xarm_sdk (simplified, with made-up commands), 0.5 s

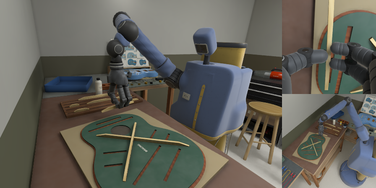R 682 -61 72, -2 5 -100, -7 100 5, 2, tips 0 -13 158, 15 11 160, -15 11 160. Base. Camera 1038 541 377, -60 -73 -33, -78 62 3
arm.set_servo_cartesian([682.2, -60.8, 72.4, 177.2, -1.1, -176.1])
arm.set_gripper_position(13)
arm.move_thumb(0.0, -13.4, 158.0)
arm.move_index(15.2, 11.2, 160.1)
arm.move_middle(-15.2, 11.5, 160.0)
base.move(0.0, 0.0, 0.0)

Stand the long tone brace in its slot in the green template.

arm.set_servo_cartesian([712.4, 59.2, 72.8, 177.5, -1.2, -169.2])
arm.set_gripper_position(0)
arm.move_thumb(0.0, -6.4, 154.0)
arm.move_index(15.2, 5.1, 156.8)
arm.move_middle(-15.2, 4.8, 156.9)
base.move(0.0, 0.1, 0.0)
